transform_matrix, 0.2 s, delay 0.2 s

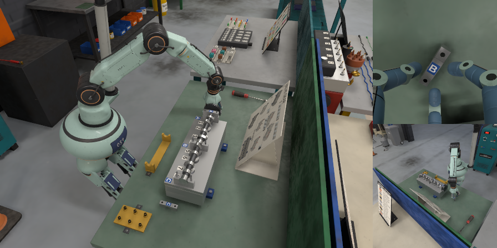R 453 316 54, -9 11 -99, 63 -77 -14, 40, tips 0 -28 146, 24 14 146, -24 14 146. Base. Camera 714 -770 945, -26 70 -66, 94 33 -2
matrix: 0.774 0.626 -0.090 0.453 0.633 -0.767 0.108 0.316 -0.002 -0.141 -0.990 0.054; gripper: 0.040; thumb: 0.000 -0.028 0.146; index: 0.024 0.014 0.146; middle: -0.024 0.014 0.146
base: 0.000 0.000 0.000

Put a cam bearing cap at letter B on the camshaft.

matrix: 0.787 0.610 -0.090 0.450 0.617 -0.779 0.109 0.314 -0.003 -0.141 -0.990 0.026
